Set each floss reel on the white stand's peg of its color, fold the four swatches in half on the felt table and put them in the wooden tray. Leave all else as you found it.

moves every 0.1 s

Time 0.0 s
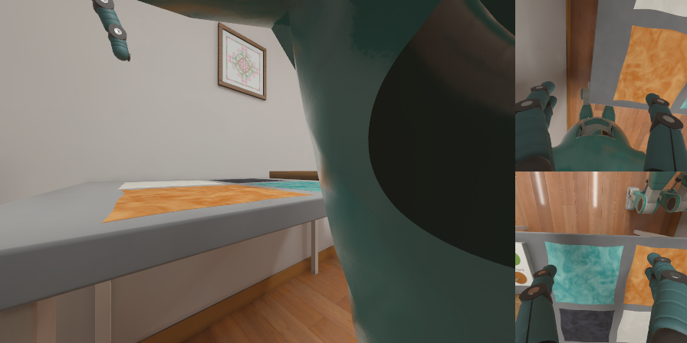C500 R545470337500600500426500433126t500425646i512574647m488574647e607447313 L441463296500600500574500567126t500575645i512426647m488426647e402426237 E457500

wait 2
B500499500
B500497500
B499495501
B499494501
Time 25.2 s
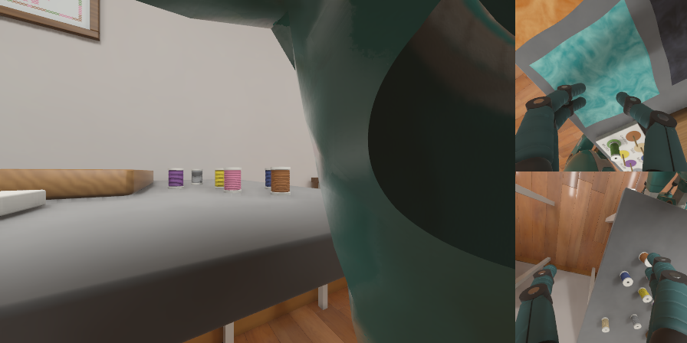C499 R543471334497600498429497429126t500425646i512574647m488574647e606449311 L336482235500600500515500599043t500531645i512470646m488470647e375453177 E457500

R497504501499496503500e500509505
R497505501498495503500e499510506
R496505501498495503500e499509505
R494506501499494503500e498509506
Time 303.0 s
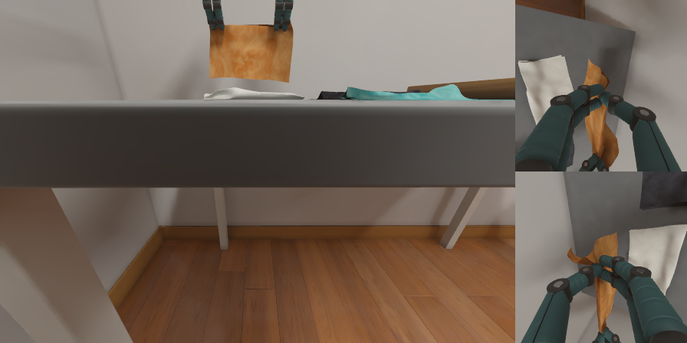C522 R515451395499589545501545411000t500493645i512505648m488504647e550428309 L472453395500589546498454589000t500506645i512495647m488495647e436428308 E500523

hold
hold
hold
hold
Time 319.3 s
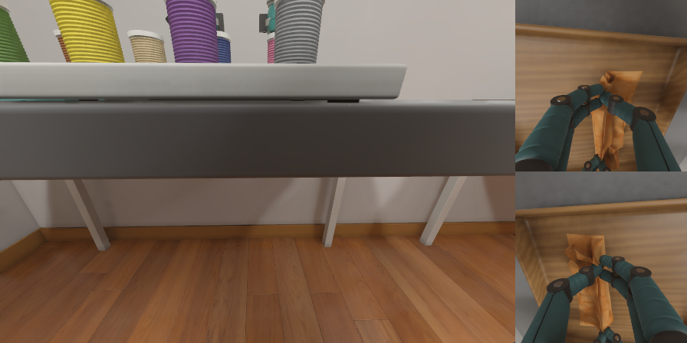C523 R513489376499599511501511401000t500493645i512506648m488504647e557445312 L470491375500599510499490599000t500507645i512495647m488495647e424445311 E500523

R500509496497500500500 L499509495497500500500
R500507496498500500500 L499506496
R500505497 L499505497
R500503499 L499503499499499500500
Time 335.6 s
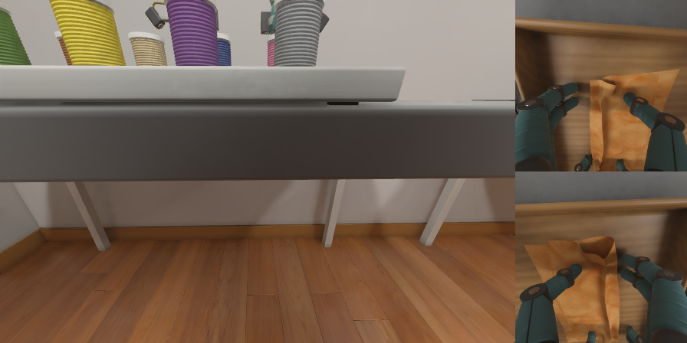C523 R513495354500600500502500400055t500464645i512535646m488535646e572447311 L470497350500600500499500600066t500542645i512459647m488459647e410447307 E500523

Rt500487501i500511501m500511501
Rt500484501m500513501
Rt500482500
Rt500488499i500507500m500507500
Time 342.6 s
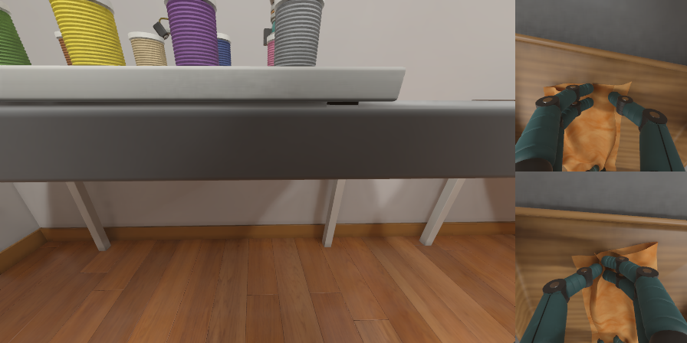C523 R515495376500600498512498401000t500493643i512508645m488508645e551449312 L465496367500600499487501599021t500519645i512482647m488481646e418449311 E500523

Rt500502500i500498500
Rt500500501i500499500m500499500 Lt500503501
Rt500499501i500500501m500500501
Rt500499501m500501501 Lt500503501i500499500
Rt500498501i500501501
Rt500499501
Rt500499501
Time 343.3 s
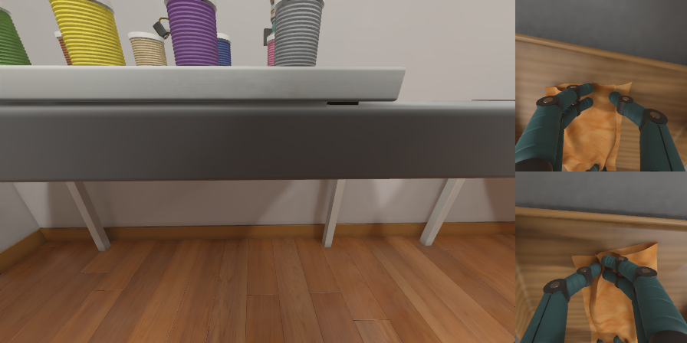C523 R516495376500600498512498401000t500491644i512509646m488509646e551449312 L465496367500600499487501599022t500520645i512481647m488481646e418448311 E500523

hold
Lt500496500i500505500m500505500
L500502501t500495500
L500501502t500495500i500505500m500505500
L500501502t500495500i500505500m500505500
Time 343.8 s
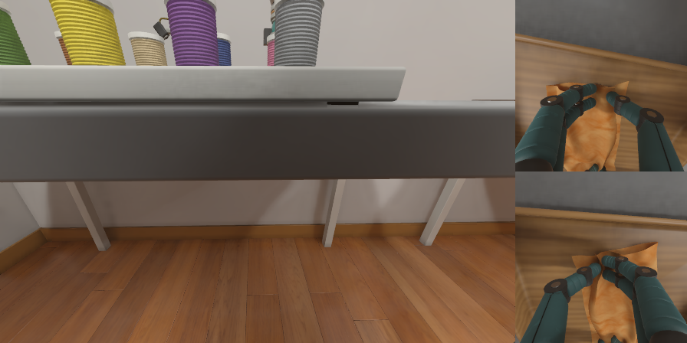C523 R515495376500600498512498401000t500491645i512509646m488509646e551449312 L465496368500600499487501599013t500515645i512486647m488486647e419449311 E500523

Rt500498501 L500502502t500495500i500505500m500505500
Rm500501501 L500501502t500495500i500505500m500505500
L499501502t500495500i500505500m500505500
Lt500495500i500506500m500505500
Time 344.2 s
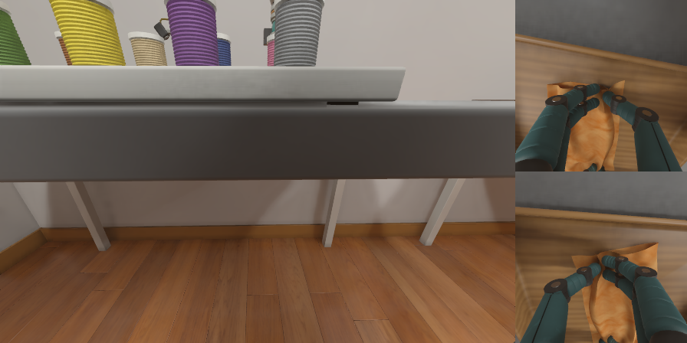C523 R515495376500600498512498401001t500491645i512509646m488509646e551449312 L465496369500600499487501599002t500510646i512491647m488491647e419449311 E500523

Rt500499500 L500502501t500495500i500506500m500505500
L500502501t500495500i500506500m500506500
Lt500494499i500507499m500507499
L499502501t500498500i500504499m500506499
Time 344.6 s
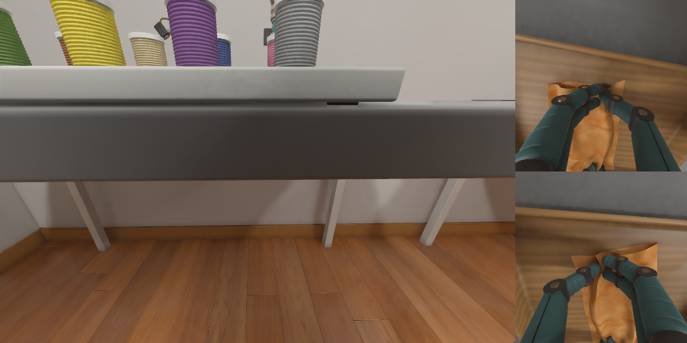C523 R515495376500600498512498401002t500490645i512509646m488509646e551449312 L465496369500600499487501599000t500507646i512495648m488492648e420448311 E500523

L499502501t500493497i500506497m500508497
Lt500488494i500510495m500512494
Lt500484492i500513494m500514493
Lt500486493
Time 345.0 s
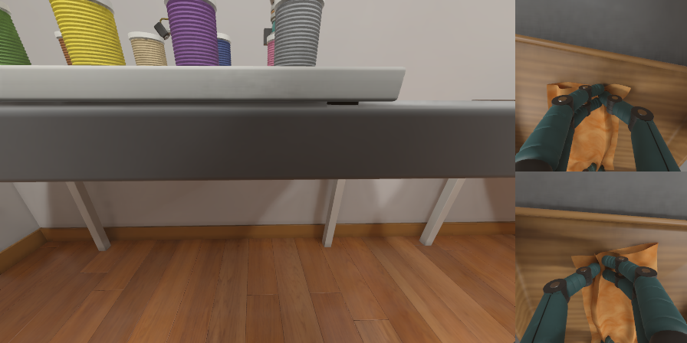C523 R515495376500600498512498401002t500490645i512509646m488509646e551449312 L465496369500600499487501599000t500505645i512496647m488495647e420448311 E500523

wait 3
R500500500 L500500500
R500499500501501500500 L500498500501500500500
R500498500502501500500 L500497501502501500500
R500496500503501500500 L500495502503501500500
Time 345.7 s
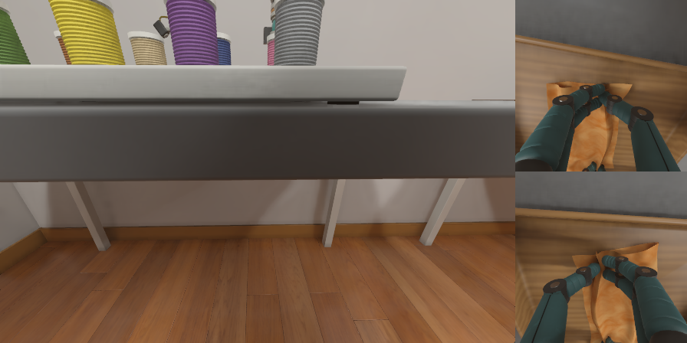C523 R515494376500600500511500401002t500490645i512509646m488509646e552449312 L465495369500600501488499599000t500505645i512497647m488495647e419448311 E500523

R500496501503501500500 L500496503503501501500
R500496502503501501500t500491501i500509501m500508500 L500497505502501501500
R500498503502501501500m500509500 L500499506502501500500
R500499504502501500500 L500500506503501500500
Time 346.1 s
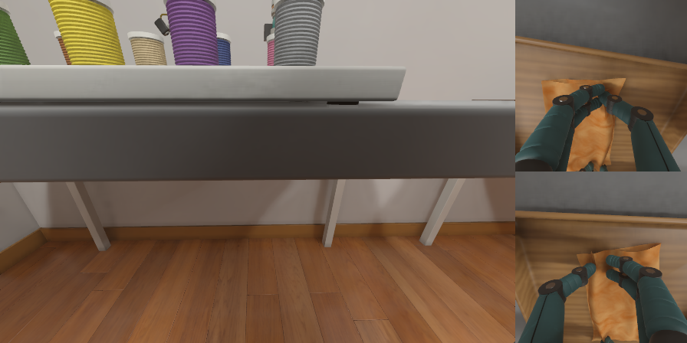C523 R516493377499600504510504401016t500483646i512516647m488516646e555448312 L465494371500600505490495599000t500505645i512497647m488495647e420447311 E500523

R500500504503501500500t500497500i500503500 L499501505503501500500
R500500504503501500500 L500500505503501500500
R500500504502501500500 L500500505502501500500
L500500504501501501500
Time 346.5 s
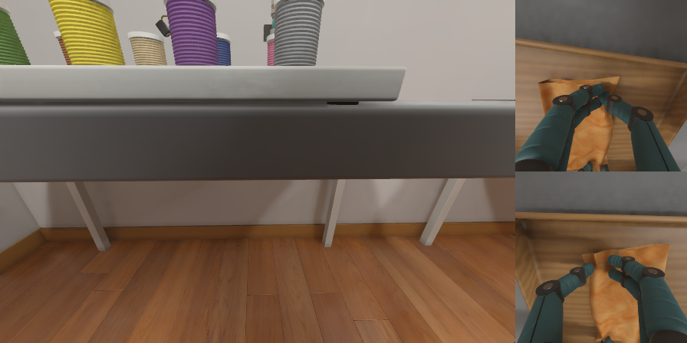C523 R515493379500600508508508401020t500481646i512518647m488518647e555448312 L464494374499600508491492599000t500505645i512497647m488495647e419447311 E500523

R500500501501500500500
hold
hold
hold
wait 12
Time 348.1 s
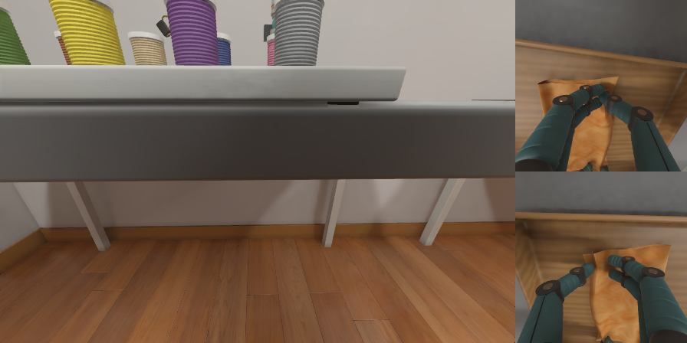C523 R515493379500600509508509401020t500481646i512518647m488518647e556448312 L464494374499600508492492599000t500505645i512497647m488495647e420447311 E500523

R500500501t500496500i500504500m500504500 L500500501i500510495
R500499502t500492500i500508500m500508500 L500499502t500495496i500502497m500504497
R500499503 L500499503t500510499i500488499m500490499
R500499503 L500499502t500521501i500478500m500481500
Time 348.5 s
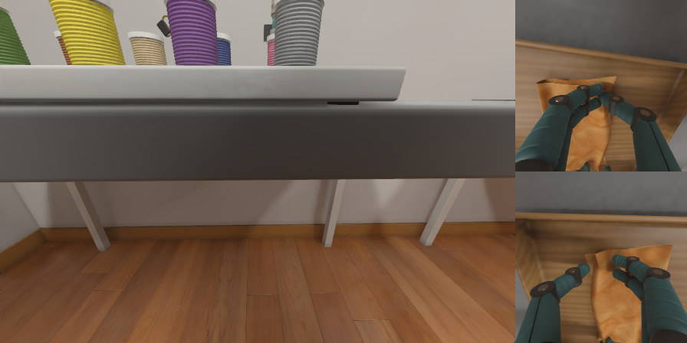C523 R515492380499600508508508401034t500474646i512525647m488525647e555448312 L464494375499600508491492599001t500509644i512492646m488491646e421447311 E500523

R500499503 L501499502t500523501i500478500m500479500
R500498502 L501499503t500514501i500486501m500486501
R500498502 L500499503i500494500m500494500
R500498503 L500498502
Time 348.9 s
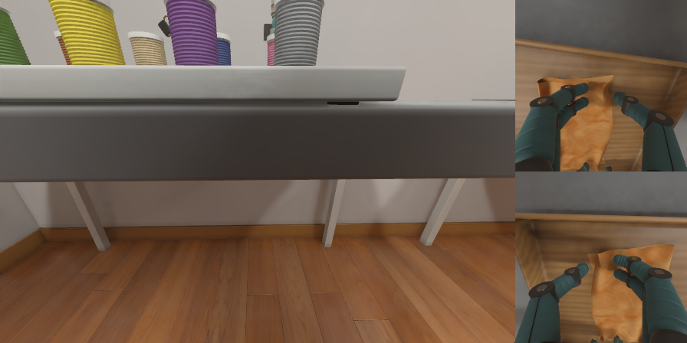C523 R516492381499600508508508401036t500473646i512526647m488526647e552447312 L464493376499600508492492599036t500527646i512474647m488474647e422447311 E500523

R500497502 L500496501501500500500
R500494500501501500500 L500494500502501500500
R500490499502501500500 L500490499502501500500
R500487498503502500500 L500486498502502500500
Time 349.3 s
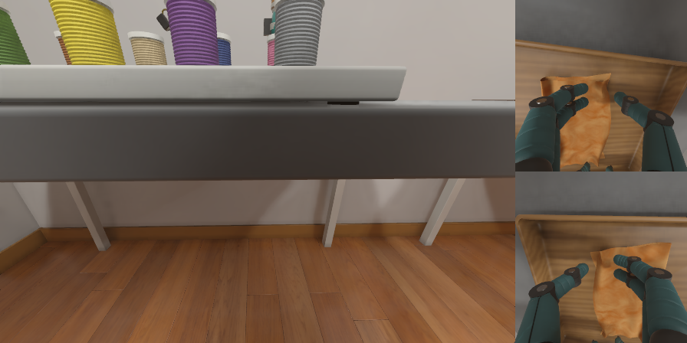C523 R516488381500599510507510401036t500473646i512526647m488526647e552446312 L465490376499599511493489599037t500527646i512474646m488474647e422446311 E500523

R500484498503502501500 L500483498503502500500
R500481498503502501500 L500481498504502500500
R500482498503502500500 L500482498503502500500
R500485498503502500500 L500486498502502500500
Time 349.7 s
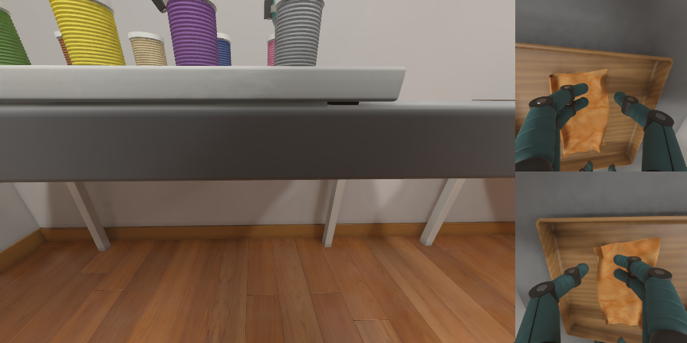C523 R516482380499599515504515401036t500473646i512526647m488526647e555442311 L465483375499599515496485599037t500527646i512474646m488474647e420442309 E500523

R500490499 L500490499502501500500
R500493500501501500500 L500492499
R500496500501500500500
hold
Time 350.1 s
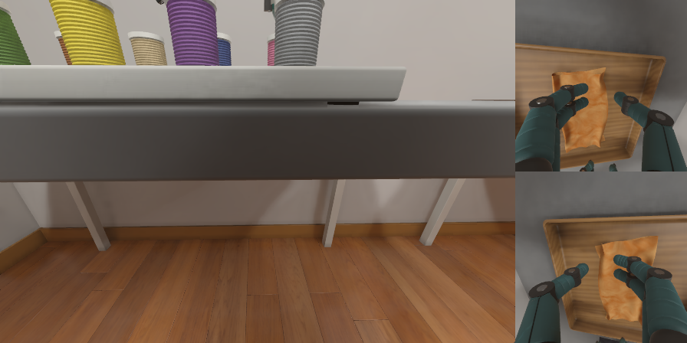C523 R516478380500599517503517402036t500473646i512526647m488526647e556440310 L465479375499599517497483598037t500527646i512474646m488474647e419441309 E500523

R500500500
hold
Rt500501500i500499500m500499500 L500500500t500499500m500501500
R501500497 L502500499t500496499i500503500m500503499
R502501495499501500500 L504500497499501500500t500499500i500500501m500501500
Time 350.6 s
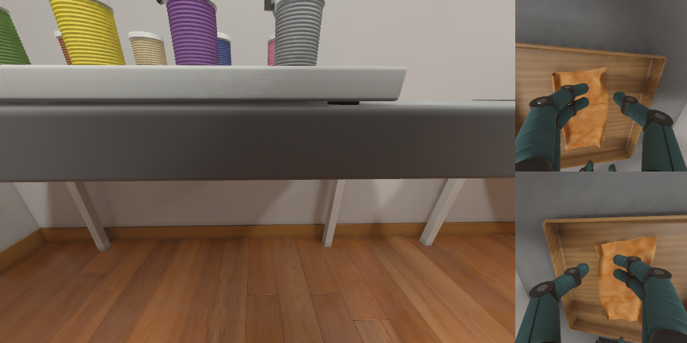C523 R516478379500599517503517402035t500474646i512525647m488525647e557440310 L465480374499599517497483599033t500526645i512475646m488475646e420441309 E500523

R503501492498501500500 L507500494498501500500i500501500
R504501489497500500500 L509501493498501500500
R505500486497500500500 L511501492497500500500
R505500485496501500500 L512501490497500500500
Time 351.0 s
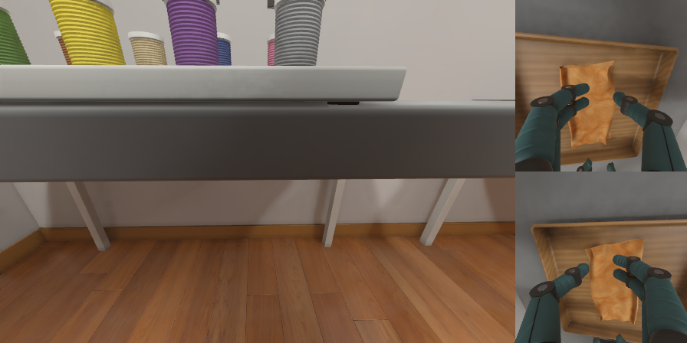C523 R517478374500599513502513401034t500474646i512525647m488525647e562440310 L469480371499599513497487599034t500526646i512475646m488475647e421441309 E500523

R505501485496501500500 L512501489497501500500
R505501484496500500500 L511501490496501500500
R506501484496500500500 L512501490496501500500
R506502485496501500500 L513501490496501500500
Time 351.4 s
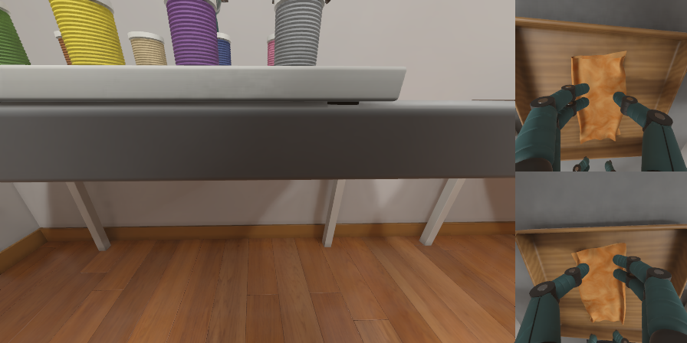C523 R520479367500600508501508400034t500474646i512525647m488525647e568440310 L474480366500600508499492600034t500526646i512475646m488475647e424441310 E500523

R505501486497501500500 L511501491497500500500
R504501488497500500500 L509501492498500500500
R503500491497500500500 L507500494498501499500
R502500494 L505500496
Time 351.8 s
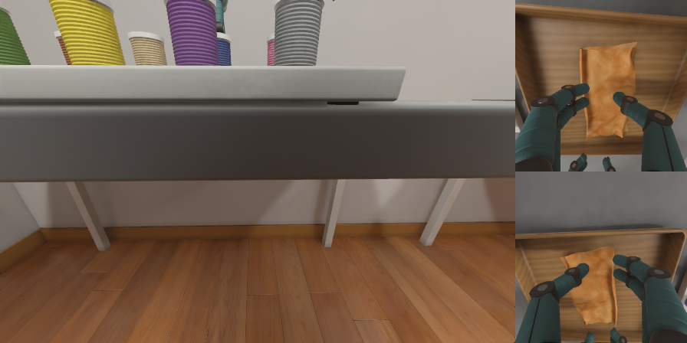C523 R521479362500600504501504400034t500474646i512525647m488525647e572440309 L478481363500600505499495600034t500526646i512475646m488475647e426441310 E500523

R501500497 L503501498499500500500
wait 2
R500500500
hold
B500501500
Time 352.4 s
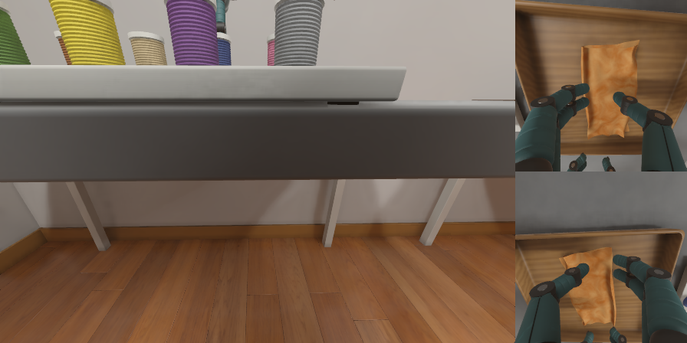C523 R521479362500600503501503400034t500474646i512525647m488525647e573440309 L479481363500600504499496600034t500526646i512475646m488475647e426441310 E500523

B500503500
L499500500 B500505500
B500507500
B500509500
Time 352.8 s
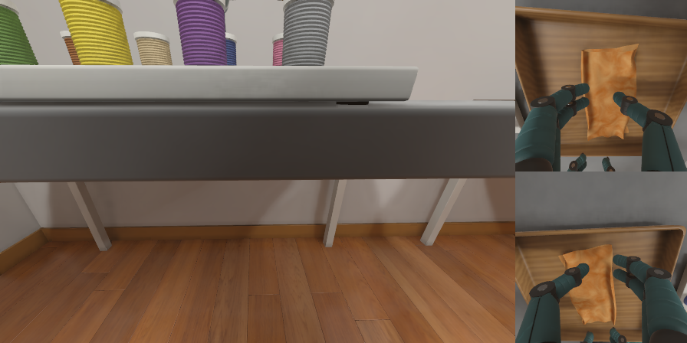C523 R521479362500600503501503400034t500474646i512525647m488525647e572440309 L478481363500600504499496600034t500526646i512475646m488475647e426441310 E500523

B500511500
B500513500
B500515501
B500517501
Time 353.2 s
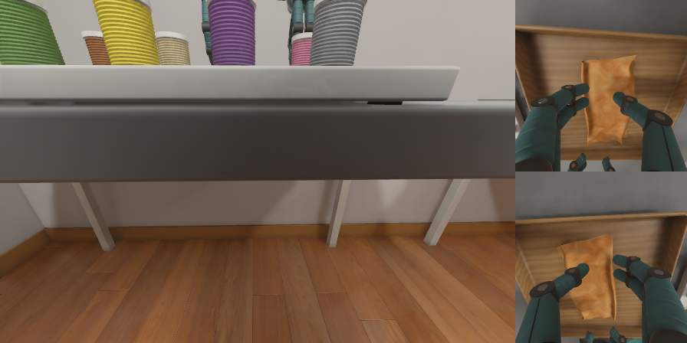C524 R522475360500600503500503400034t500474646i512525647m488525647e571436307 L479477362500600504500496600034t500526646i512475646m488475647e425437310 E500523

B500519500
B500521500
B500522501
B500524501
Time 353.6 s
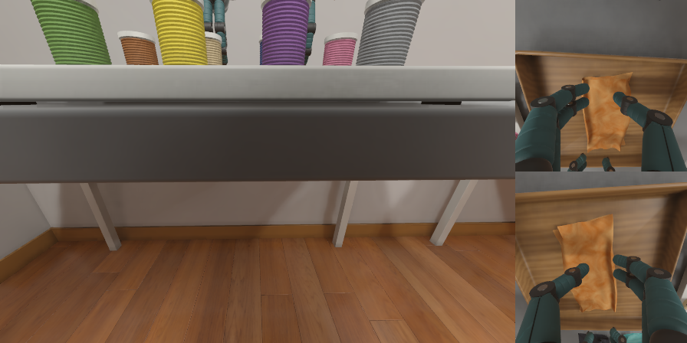C524 R521480361500600503502503400034t500474646i512525647m488525647e571441309 L478481362500600504499496600034t500526646i512475646m488475647e425441309 E500523

B500525500
B500527500
B500529501
B500530501
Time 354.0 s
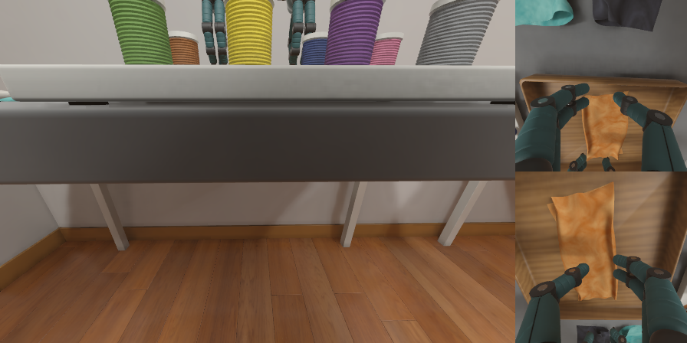C523 R522481364500600503501504400034t500474646i512525647m488525647e571442312 L479482365500600504499496600034t500526646i512475646m488475647e425442313 E500523

B500531500
B500532500
B500534501
B500536501
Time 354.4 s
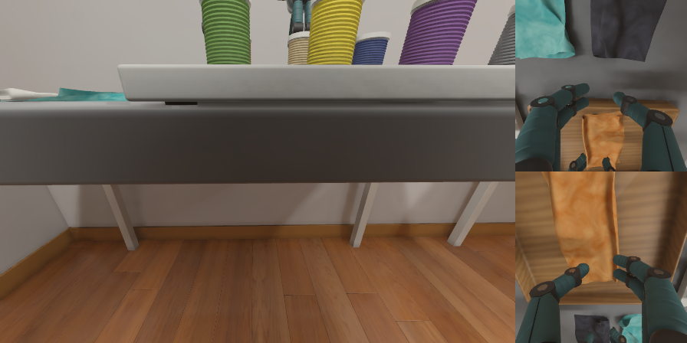C523 R519480362500600503503503400034t500474646i512525647m488525647e571441310 L476482362500600504498496600034t500526646i512475646m488475647e425442309 E500523

B500536501
B500537501
B500537501
B500538500
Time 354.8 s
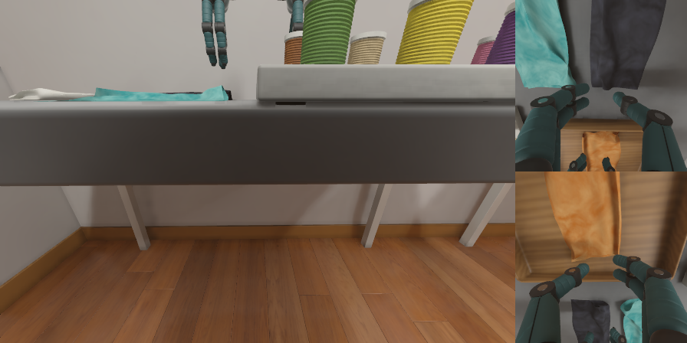C522 R519477362500600503501503400034t500474646i512525647m488525647e570438309 L476479363500600504499496600034t500526646i512475646m488475647e424439310 E500523

B500539500
B500540501
B500540501
B500540501
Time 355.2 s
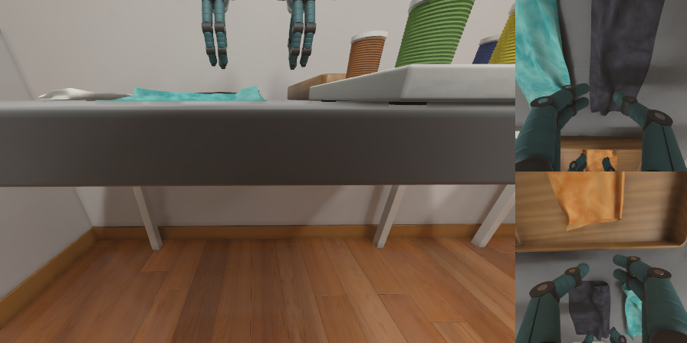C523 R518480363500600503502503400034t500474646i512525647m488525647e567441310 L475482364500600504499496600034t500526646i512475646m488475647e421442311 E500523

B500540501
B500541501
B500541500
B500541500
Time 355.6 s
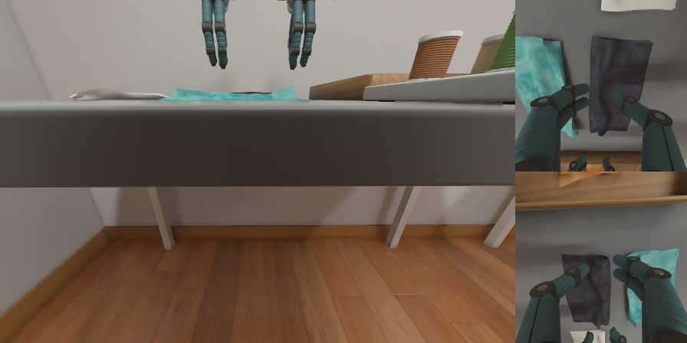C522 R520477366500600503502503400034t500474646i512525647m488525647e572438314 L477479367500600504498496600034t500526646i512475646m488475647e426439314 E500523

B500541501
B500540501
B500539501
B500539501
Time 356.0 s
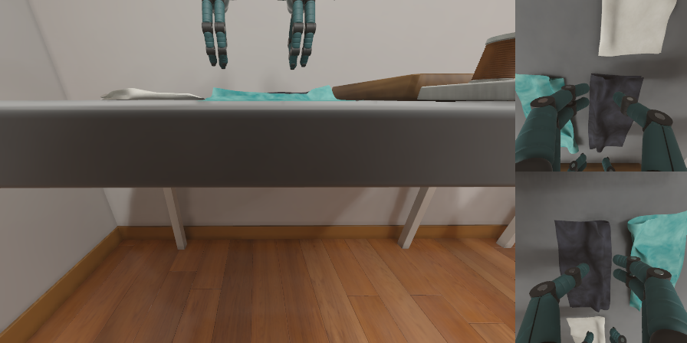C523 R521478358500600503501503400034t500474646i512525647m488525647e573440305 L478480359500600504499496600034t500526646i512475646m488475647e426440307 E500523

B500539501
B500538501
B500537501
B500536500
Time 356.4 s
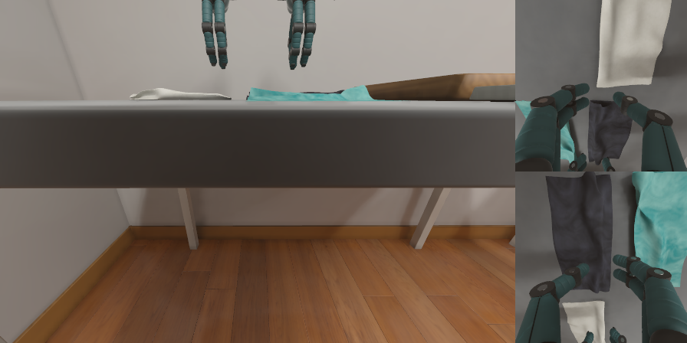C523 R516474361500600503502503400034t500474646i512525647m488525647e568435309 L473475362500600504498496600034t500526646i512475646m488475647e421435309 E500523

B500535500
B500534501
B500533501
B500532500
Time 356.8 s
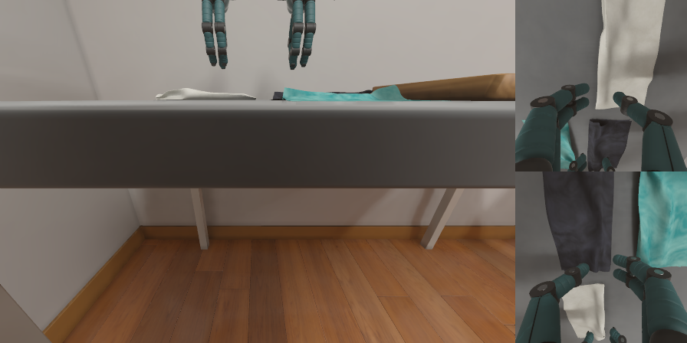C523 R523479363500600503501503400034t500474646i512525647m488525647e572440310 L480481364500600504499496600034t500526646i512475646m488475647e426441311 E500523

B500530500
B499528501
B499527501
B500526501
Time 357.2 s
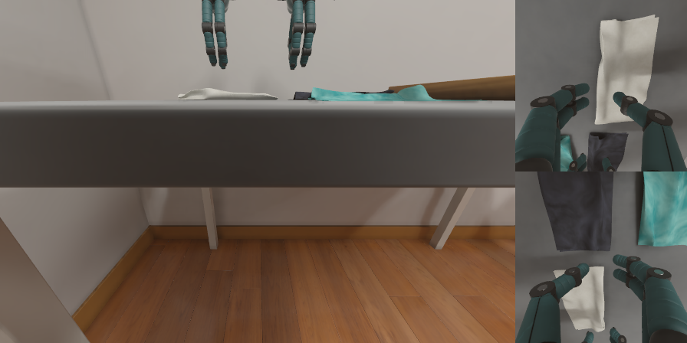C523 R522484364500600503502503400034t500474646i512525647m488525647e573445312 L479485365500600504499496600034t500526646i512475646m488475647e427445312 E500523

B501525500
B500523500
B500521500
B500519501
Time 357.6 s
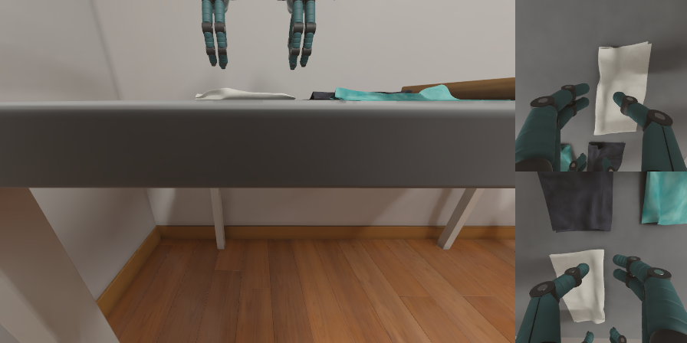C523 R520480363500600503501503400034t500474646i512525647m488525647e572441311 L477481364500600504499496600034t500526646i512475646m488475647e425441312 E500523

B500517501
B500515500
B500513500
B500511500
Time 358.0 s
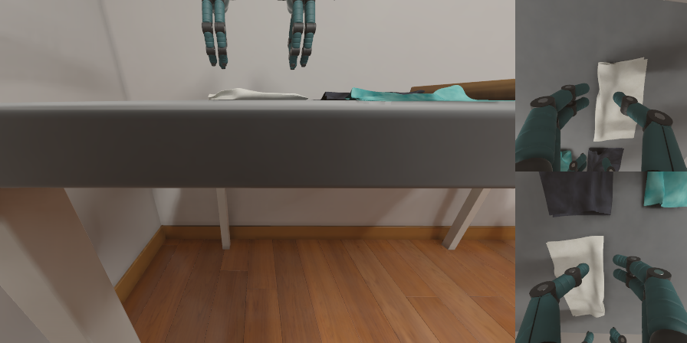C523 R516482360500600503501503400034t500474646i512525647m488525647e568443308 L473483361500600504499496600034t500526646i512475646m488475647e421443308 E500523

B500509500
B500507500
B500506500
hold
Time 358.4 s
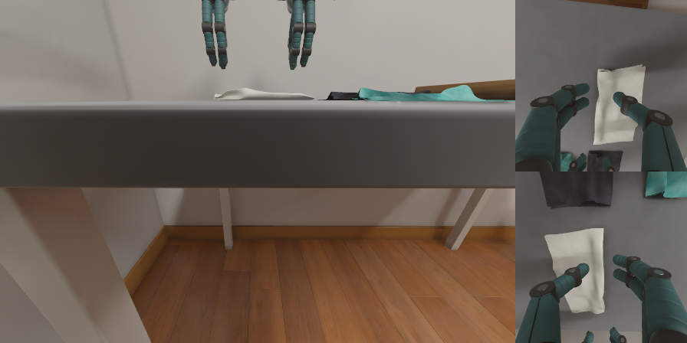C523 R521479364500600503502503400034t500474646i512525647m488525647e573440312 L478480364500600504498496600034t500526646i512475646m488475647e427440311 E500523

hold
hold
hold
hold
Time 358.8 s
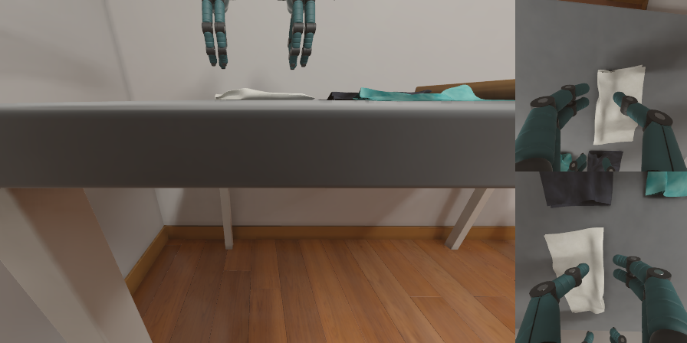C523 R522479364500600503502503400034t500474646i512525647m488525647e573440312 L479480364500600504498496600034t500526646i512475646m488475647e427440311 E500523

hold
R500502500 L501502500
R501505501 L502505500
R501508502 L503508500
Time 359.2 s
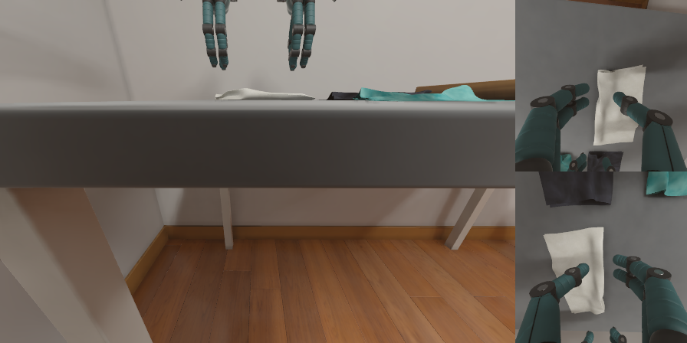C523 R522480364500600504502504400034t500474646i512525647m488525647e574441312 L479481364500600504498496600034t500526646i512475646m488475647e427441311 E500523

R501511502 L504510501
R501513502 L505513501
R502514503500501500500 L505514501
R501514502 L505515501500501500500
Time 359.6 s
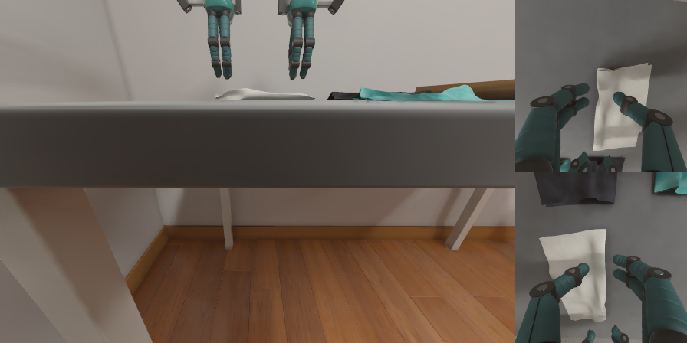C523 R522485365500600504502504400034t500474646i512525647m488525647e575443312 L481487365500600504498496600034t500526646i512475646m488475647e428443312 E500523

R501515502 L505515501
R501515502 L503515500
R501515501 L502514500
R500513500500501500500 L500513500
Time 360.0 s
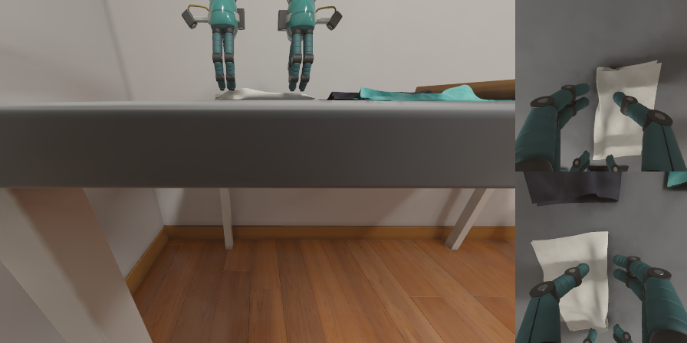C523 R523491366500600503501503400034t500474646i512525647m488525647e576446313 L482492365500600504499496600034t500526646i512475646m488475647e428447313 E500523

R500510500 L500511500
R500506500 L500507500
R500504500 L500504500
R500503500 L500502500
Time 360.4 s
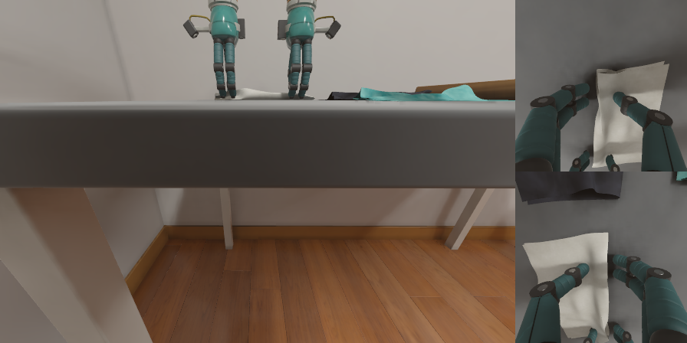C523 R523495366500600503500503400034t500474646i512525647m488525647e576448313 L482497365500600504499496600034t500526646i512475646m488475647e427448313 E500523

hold
hold
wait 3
L500501500
R500501500
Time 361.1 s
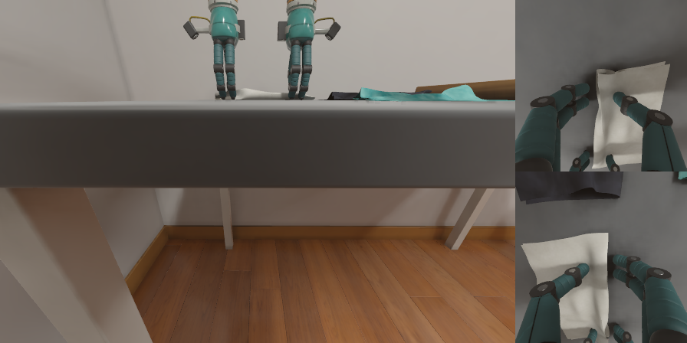C523 R523495366500600503500503400034t500474646i512525647m488525647e576448313 L482497365500600504499496600034t500526646i512475646m488475647e427448313 E500523

L500501500
R500501500 L500501500
R500501500
L500501500
hold
R500501500
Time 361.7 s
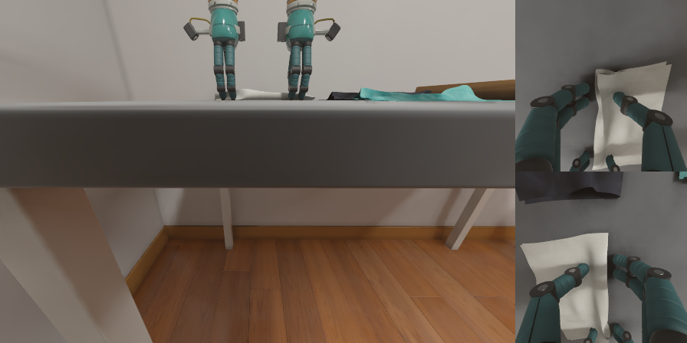C523 R523496366500600503500503400034t500474646i512525647m488525647e576448313 L482497365500600504499496600034t500526646i512475646m488475647e427449313 E500523

Ri500501500
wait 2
Rt500505500i500495500m500495500 Lt500495500i500505500m500505500
hold
Rt500505500i500495500m500495500 Lt500495500i500505500m500505500
Rt500505500i500495500m500495500 Lt500495500i500505500m500505500
